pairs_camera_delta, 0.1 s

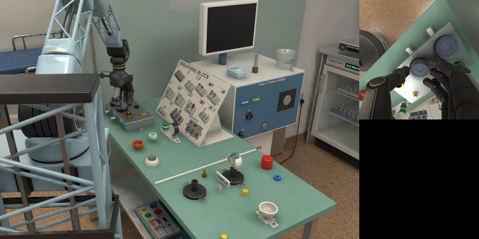R -284 -81 1725, 0 89 45, 25 -44 87, 48, tips 0 -34 176, 30 25 176, 0 37 178, -30 22 176. Base. Camera 790, 0 -89 -45

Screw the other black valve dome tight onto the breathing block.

position x=-6 y=+0 z=+2 rotation rx=-0.1 ry=+23.0 rz=+11.8 grip=-15 thumb thumb_x=+0 thumb_y=+16 thumb_z=-4 index index_x=+0 index_y=-3 index_z=-1 middle middle_x=+0 middle_y=-17 middle_z=-4 ring ring_x=+0 ring_y=+0 ring_z=+0 | base forward=+0 left=+0 turn_left=+0.0
